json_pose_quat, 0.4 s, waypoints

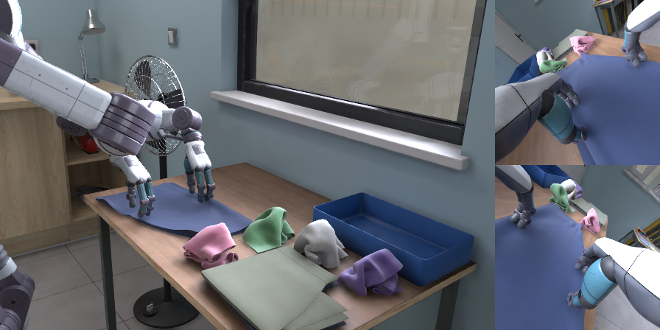R 462 54 33, -1 0 -100, 50 -87 0, 59, tips 22 18 153, 30 98 154, 6 98 154. L 652 142 35, 0 0 -100, -37 93 0, 59, tips 21 -19 153, 30 -97 155, 6 -98 155. Base. Camera 528 -1338 619, 18 93 -31, 98 -19 2
{"right": {"position": [0.462, 0.054, 0.033], "rotation": [0.001, 0.966, 0.259, -0.004], "gripper": 0.059, "thumb": [0.022, 0.018, 0.153], "index": [0.030, 0.098, 0.154], "middle": [0.006, 0.098, 0.154]}, "left": {"position": [0.652, 0.142, 0.035], "rotation": [0.001, 0.188, -0.982, 0.002], "gripper": 0.059, "thumb": [0.021, -0.019, 0.153], "index": [0.030, -0.097, 0.155], "middle": [0.006, -0.098, 0.155]}, "base": [0.000, 0.000, 0.000]}

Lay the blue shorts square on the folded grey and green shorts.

{"right": {"position": [0.462, 0.054, 0.025], "gripper": 0.060, "thumb": [0.022, 0.017, 0.153]}, "left": {"position": [0.651, 0.142, 0.025], "thumb": [0.021, -0.018, 0.153], "index": [0.030, -0.098, 0.155], "middle": [0.006, -0.098, 0.154]}}
